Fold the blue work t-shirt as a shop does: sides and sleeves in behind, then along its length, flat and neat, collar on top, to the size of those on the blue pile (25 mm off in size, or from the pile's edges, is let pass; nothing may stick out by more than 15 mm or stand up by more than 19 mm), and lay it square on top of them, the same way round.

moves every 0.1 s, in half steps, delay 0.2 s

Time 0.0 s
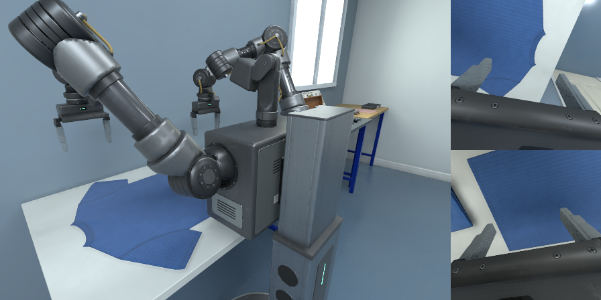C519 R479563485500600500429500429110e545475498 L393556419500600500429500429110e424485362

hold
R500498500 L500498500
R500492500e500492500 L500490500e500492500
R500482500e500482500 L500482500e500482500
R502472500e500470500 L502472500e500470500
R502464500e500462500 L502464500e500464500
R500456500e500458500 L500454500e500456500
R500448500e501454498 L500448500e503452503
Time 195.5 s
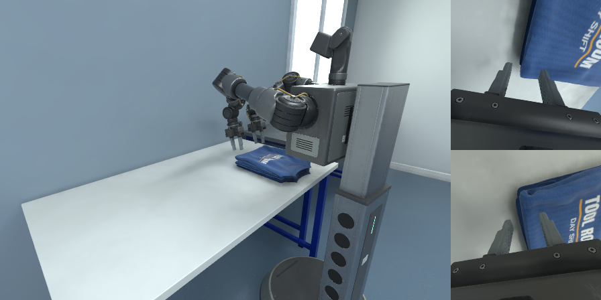C519 R555609600519596482569474433048e597517594 L518608566519597482569474433046e501512520

R506468499 L503468495
R509458496500500500506 L509458494500500500512
R516444492 L512444491
R522436488500500500508e529442499 L517438485500500500507
R524434488e533438498 L518434483
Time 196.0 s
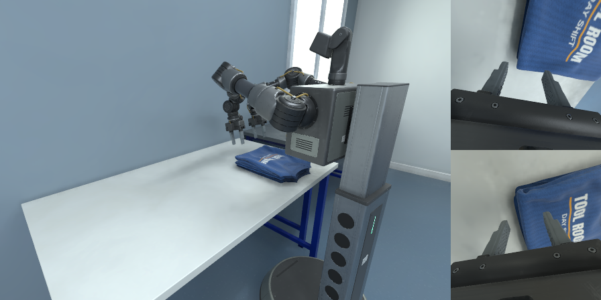C519 R556600600519597482569474433058e599512594 L519600565519597482569474433058e501507518

R525438485500500500508 L520436481500500500509
R529440484 L523438478
R533442482500500500509e538442495 L527442477498500500509
R536442479e541440492 L531444474
R539442476500500498509 L533444469500500500508
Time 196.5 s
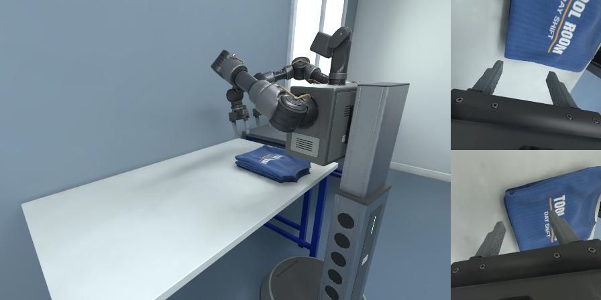C519 R563583596518597482569475432083e610496594 L525583560518597483569475433083e500494512

R543446473 L535446467
R543450473500500500506 L537448466500500498506
R539456474e549460496 L535456468
R536464479e540458488 L532464471498502500503
R529474483498500499500e528468489 L524476480
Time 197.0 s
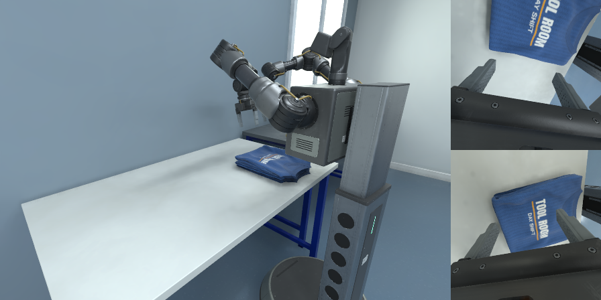C519 R573570589518597483569475432098e622484593 L534570552519597483569475433097e500485505

R519484487 L515484486
R509492494 L509492494
R502498500500500500503
L500500500
hold
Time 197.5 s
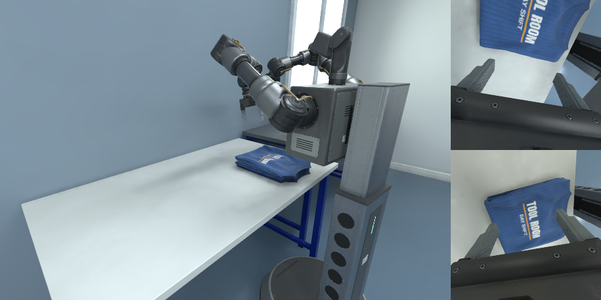C519 R578566586518597482569474432098e626479592 L537566549518597482569475432100e500483503

hold
hold
hold
R501506496 L501506496502500500500
R504512491502500501496 L506512492502500501497
R508522484505500505500 L511522485505500505500
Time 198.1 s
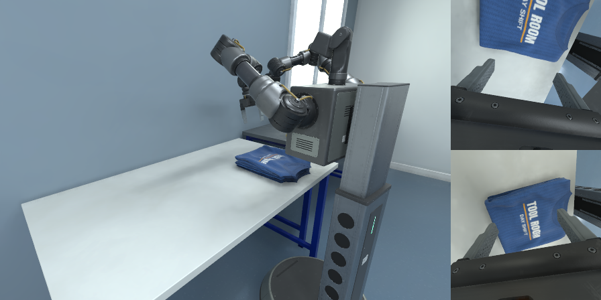C519 R578566586518597482569475432101e626480592 L537566549518597482569475432100e500483503

R511530479506500507493 L516530480506498507500
R516542473508500508500 L520538472508500508497
R519546468509500510497 L523546469509500510494
R520550466509500512500 L525550467511500510500
R520550466509500512497 L525550467511500510497
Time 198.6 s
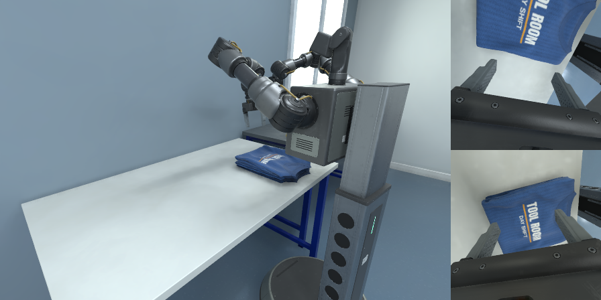C519 R580574582514598488570482431091e631484597 L541573544513598487570482431091e497486503

R520550466509500510500e503518512 L524548465511500510500
R521550468511500510497 L525550467511500510497
R521550468511500510500 L523550468511500510500
R521550468509500510497 L523550468508500508496e524514529
R523550468506500507500 L525550467506500507500e525518533
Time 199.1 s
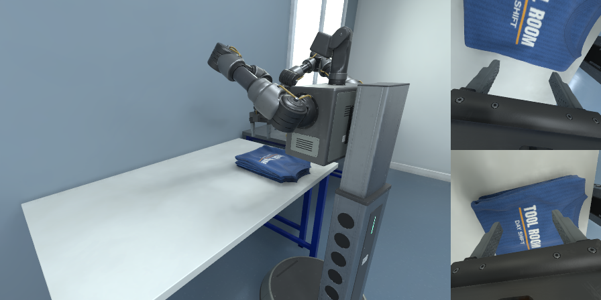C519 R585587573504600497571495430085e632489601 L547586536504600496571495430085e498491507

R525550467503500503496 L527550468503500503497e521528534
R525550467 L527552467e519534534
R525550467500500500496 L525552467500500500496
R525550467 L527550467
R525550469500500500497 L527550468500500500497
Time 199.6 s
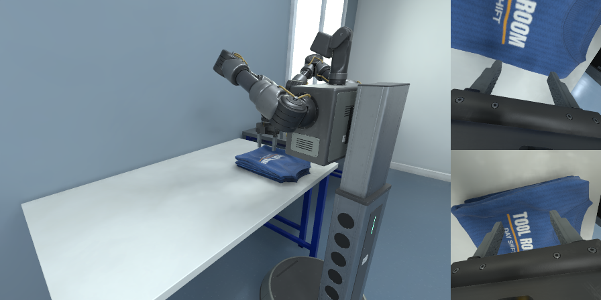C519 R591600565500600500571500430074e625497603 L553599527500600500572500430074e504498516

R524544471e465534500 L524544471
R520536474e459504483 L519538477
R515526478e448462457 L514526482
R509516487e448436441 L509518485
R505506497e471452458 L504508491
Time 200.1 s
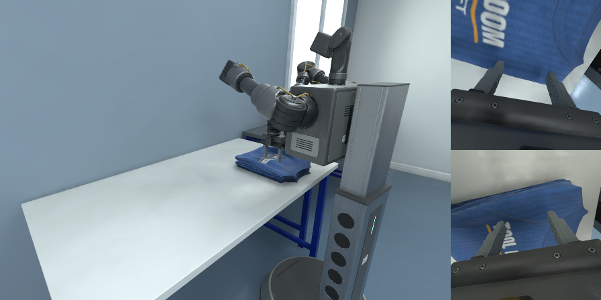C519 R597611558500600500571500430071e614501599 L559611521500600500572500430071e510507524

Re492478484
R500500502
hold
hold
R500500498
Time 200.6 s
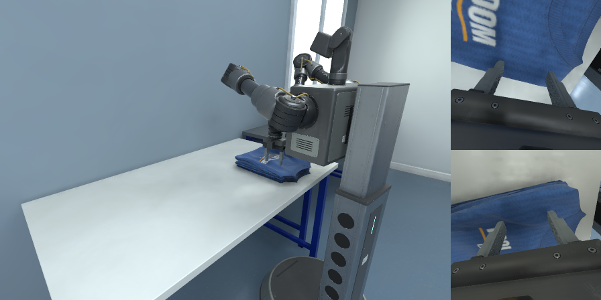C519 R598612557500600500571501430071e610495594 L560612519500600500572500430071e510508524

hold
R502502501 L500502500
R503504503 L498504499
R505510505 L494508493
R505512505e509524518 L492512492
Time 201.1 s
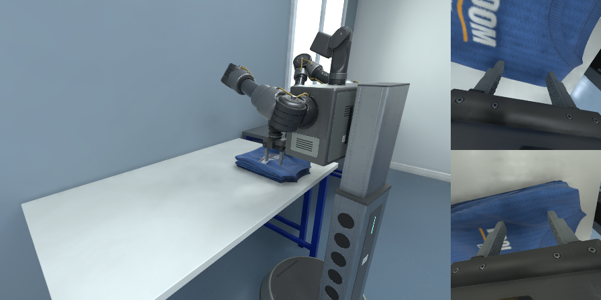C519 R598612557500600501571500430071e610495594 L560612519500600500572500430071e510508524

R505516503e507532521 L492516492
R503520503e505536521 L495520495
R500522502e500538518 L498522499
R500522500e500538516 L500524498
R500520500e501536514 L500522498
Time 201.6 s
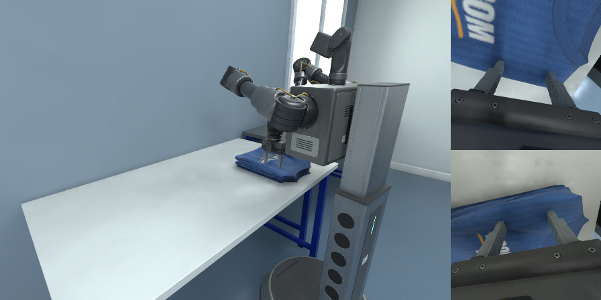C519 R599617558500600500571500430071e612503599 L558616518500600500572500430071e509513525

R500518500500500500497e503534514 L500518500
R500512500e505528513 L500512500500500500497
R502510500500500500490e505524511 L500508500500500500496
L500504500
R500504498500500500510 L500502500500500500503
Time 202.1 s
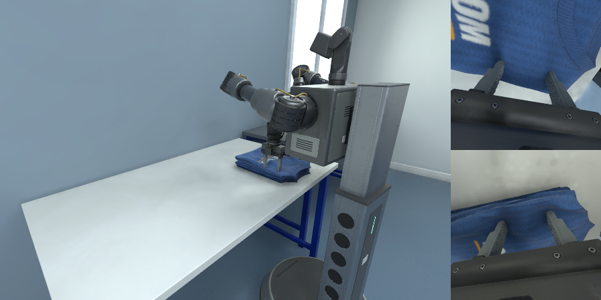C519 R599621558500600500571500430068e612510602 L558621517500600500572500430069e509517526

L500502500
R500502500
hold
hold
hold
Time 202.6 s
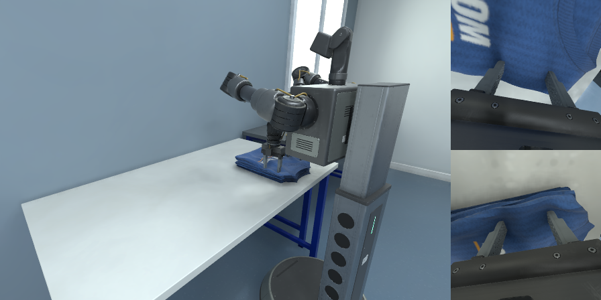C519 R599621558500600500572500430070e613511602 L558621517500600500572500430070e509517526

hold
R500504500 L500504500
R500508500 L500506500
R502510500 L500508500
R502510500 L500510500
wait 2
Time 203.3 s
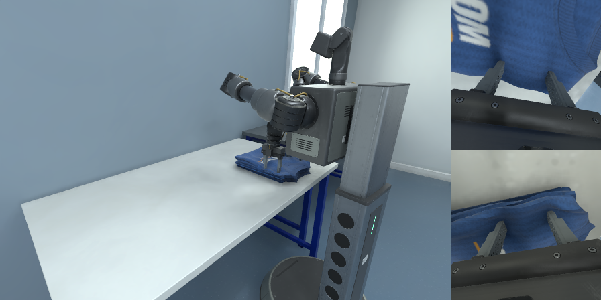C519 R599622558500600500572500430070e613512602 L558622517500600500572500430070e509518527

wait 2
L500506500
R500506500 L500504500
R502504501 L500504502
L503504503
R505504505 L505504505
R508504506 L506504507
R508506508 L508504508
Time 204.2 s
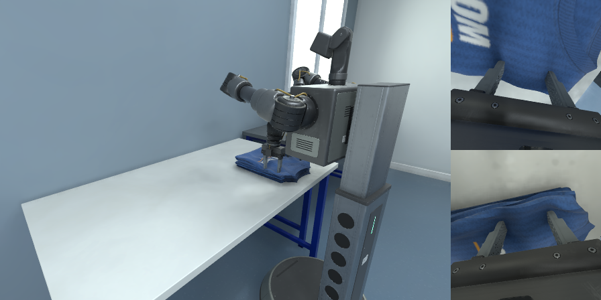C519 R599621558500600500572500430070e613512603 L559622518500600500572500430070e509518527

R508506508 L508504508
R508504508 L508504508
R508504506e511514510
L505504505
R505506503
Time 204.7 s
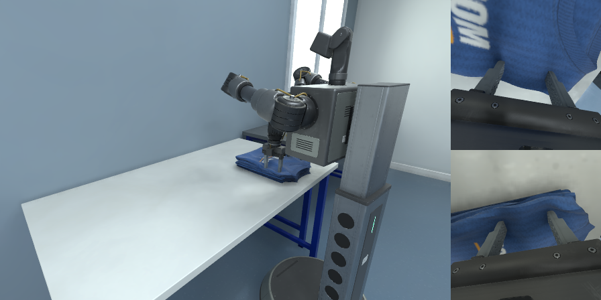C519 R600621559500600500572500430070e616512604 L560622519500600500572500430070e510518527

hold
hold
R505504503 L503502503
R503498503 L503496503
R503488503 L500488502
R502476501 L500476502
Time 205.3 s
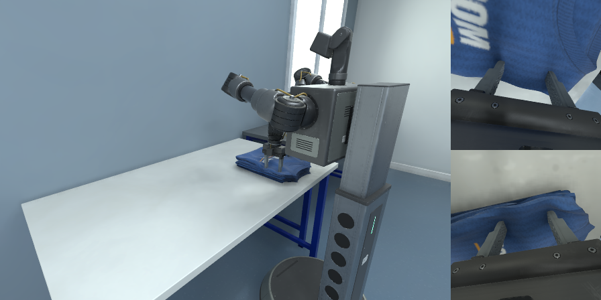C519 R601621560500600500571500430070e617513605 L560622519500600500571500430070e511518527

R500466502e505450488 L499464502
R493460506e508442484 L493458506
R484458512 L486458512
R471462526 L473464525
R460470537 L462470536
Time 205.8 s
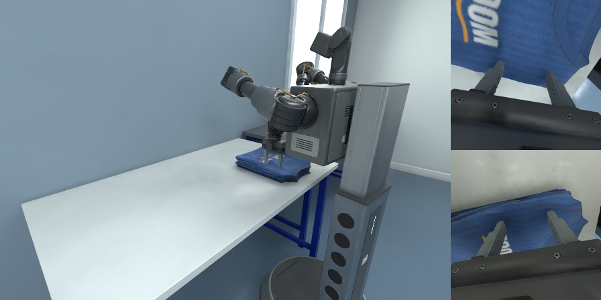C519 R600613561500600500572500430071e619502602 L559613520500600500572500430070e508509524

R457482542 L455482542e461480468
R456492540 L454492540
R458500537e506512509 L456498540
R458502539e505524513 L458500539
R458502539e503522512 L458504539
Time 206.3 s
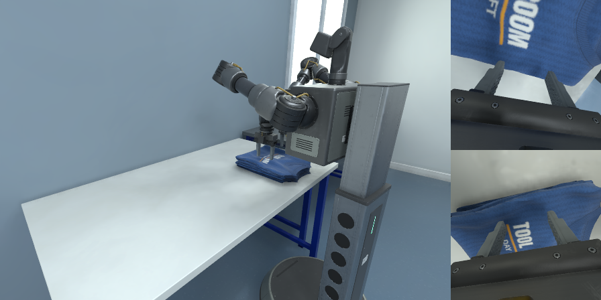C519 R590608570500600500572500430071e623499602 L549608529500600500571500430070e501505518

R458504539e495516505 L458504539
R462504536e489510499 L461504534
R466504529 L466504529
R476504520 L476504520
R485504514 L485504514
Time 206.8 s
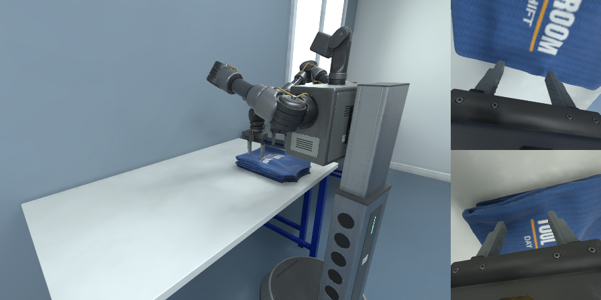C519 R580609579500600500572500430071e623503604 L539609539500600500571500430070e495506514

R494502508 L494502508
hold
hold
hold
hold
hold
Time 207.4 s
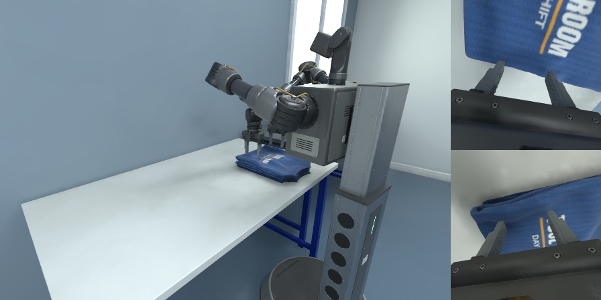C519 R577610582500600500572500430071e622504604 L536610541500600500572500430070e493507513

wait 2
R500502498 L500504500
R500508498 L500508500
R500514500 L500514500
R500520502 L500520500
R500526502 L500526500
R502530500 L500530500
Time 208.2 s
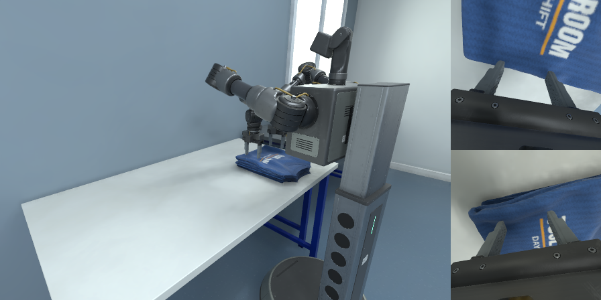C519 R577612582500600500571500430071e621506605 L536612541500600500572500430070e493509514

R502532500 L500532500
R502532500 L500532498
R502530501 L500528498
R500524502 L500524500
R500518500 L500518500
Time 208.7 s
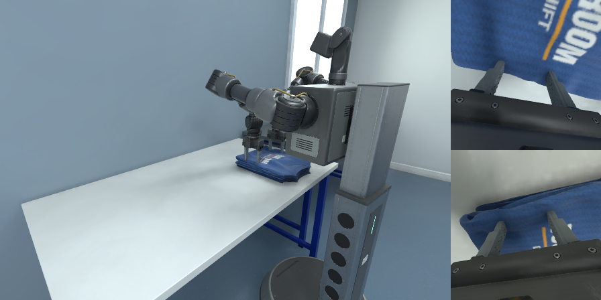C519 R577619582500600500572500430071e620511606 L536619541500600500572500430070e493515515

R500512500 L500512500
hold
hold
R500502500 L500502500
R500494500 L500494500500500498503
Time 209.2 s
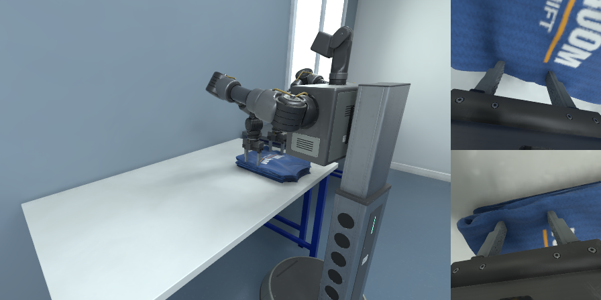C519 R578622582500600500571500430070e619514606 L536622541499600501572501430070e493517516

R500482500e503480495 L500480500500500498503
R500468500500500500504e507468494 L500466500500500500504
R500454500e511460493 L502452500
R500446498500500500503 L502444500500500500504
R501442498 L502440501501500496500
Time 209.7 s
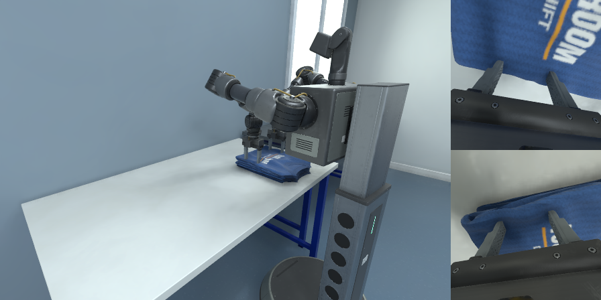C519 R577616582500600500571500430074e620508605 L536616541500600501572501430074e493512514

R502444500498500499505 L502442501504500493504
R500444500497500497500 L505444503507500488500e480460462
R502444500495500495505 L509444502509502485505e477464458
R506442499495500495500 L513442503511502485500
R506442499495500495505 L517440504511500485504
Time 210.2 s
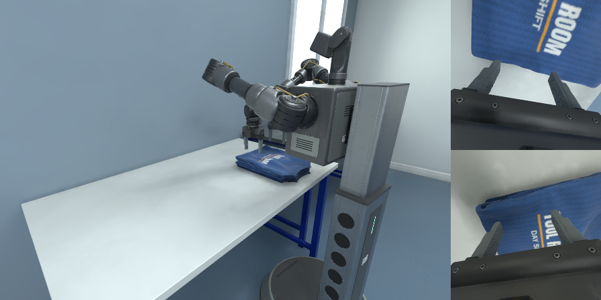C519 R578602582502600498571498430087e625498603 L537601542507600505571499430087e489502506

R508444500495500495500 L520442505511500485500
R508444500495500495504e517460484 L520444507511502485505
R509444502495500495500 L524444506510502483500
R510444500497500495505 L527444508510500483505
R512444499497500495500 L529444507511500485500
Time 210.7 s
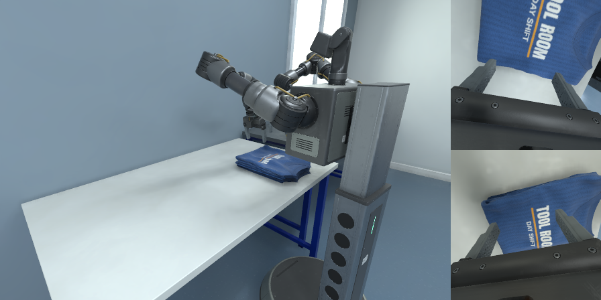C519 R580587582506600494571492430096e630488600 L542586543520597514570496429096e483497497

R513444501495500495505 L531444509511500485504
R515444502495500495500 L533444508510502483500
R515446502495500495503 L535446510510502483504
R513452501497500495500 L533452508509502485500e498486484
R510460500497500495500 L526460506508500490500
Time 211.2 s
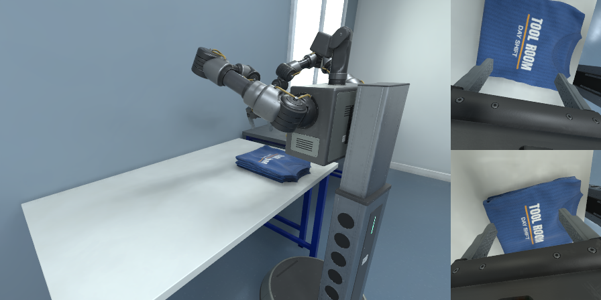C519 R583573582510599490571486431109e636481596 L550572545533591523569493428109e480494490

R508472500497500497500 L519472503506500492500
R506482500 L513480503
R502490501 L507490502501500496500
hold
hold
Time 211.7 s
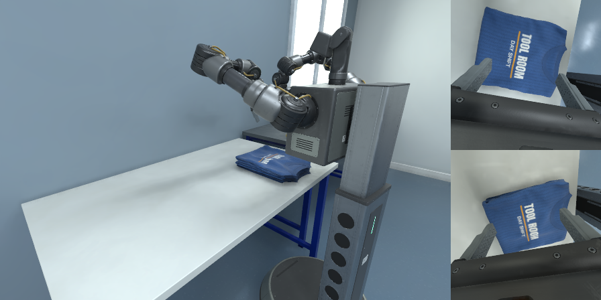C519 R585566582512599488571483431109e638477594 L555565547539588527568492427109e480491488

hold
R503504495500500498500e499496496 L498504499499500502500
R508508492500500498490 L494510500499500504494
R513514484498500499500 L489516497498500507500
R517520479497500497478 L482522494494500508487
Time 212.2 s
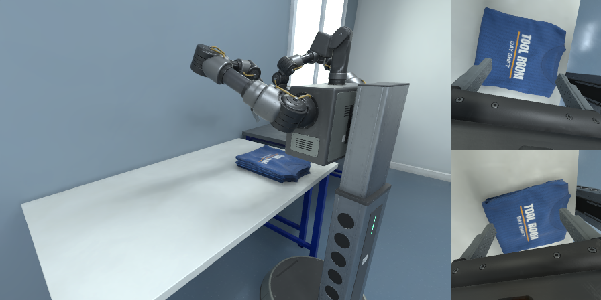C519 R586566582513598488570482431109e638477594 L554566546538588526568492427109e481492488

R522528474495500497500 L478528495492500510500
R526532471495500497467 L476534496493500512493
R527534468495500495500 L476536494491498513500
R527534467495500495482 L476536494491498513493
R527536467495500495500 L476538494491500513500
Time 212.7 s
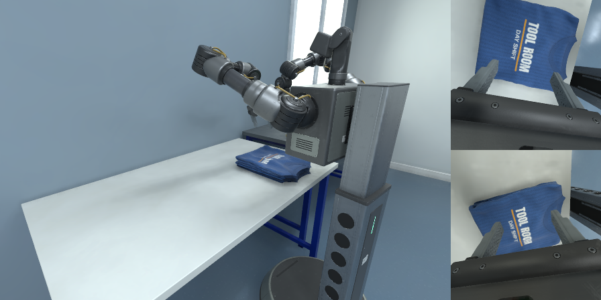C519 R591573575515598484570478432076e639481597 L549573545530593521569494428089e482493491

R527536468497500495488 L478538493491500513493
R528536470497500495500e497518511 L478538493491498513500
R527536468495500497489e497518511 L480538495493498514492
R527536468495500497500 L480540495493500514500
R527536468495500495488 L482538494491500513493
